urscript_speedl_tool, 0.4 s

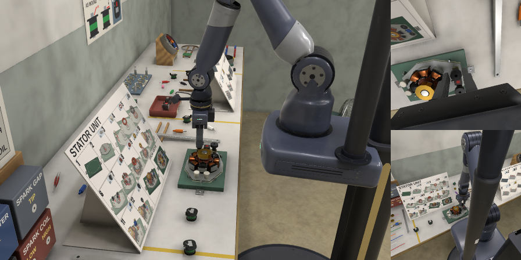R 25 617 1123, 0 100 0, 4 0 100, 31. Base. Camera 1483, 1 46 89, 100 -2 0

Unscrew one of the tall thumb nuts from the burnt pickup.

speedl(in_tool([-0.002, 0.000, -0.002, 0.00, 0.00, -2.20]), a=5)
rq_move(206)
set_base([0.000, 0.000, 0.000])
